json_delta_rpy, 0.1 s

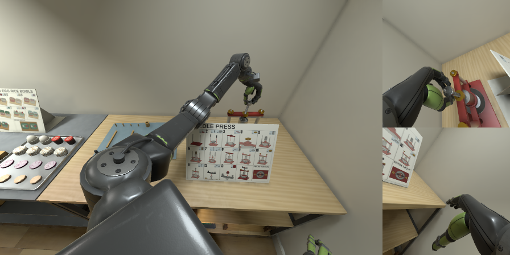R 368 -134 72, 58 0 -81, 81 -2 58, 96, tips 15 -12 123, 21 106 124, 4 106 125, -13 107 122, -28 104 102. L 679 332 292, 0 1 -100, -92 40 0, 24, tips 18 -28 124, 24 -67 125, 6 -67 125, -10 -40 62, -21 -39 56. Base. Head 51 43. Camera 76 66 647, 46 57 -68, 78 -63 0

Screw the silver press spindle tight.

{"left": {"rotation": {"roll": 0.1, "pitch": 0.1, "yaw": 9.7}, "grip": 0.30}}
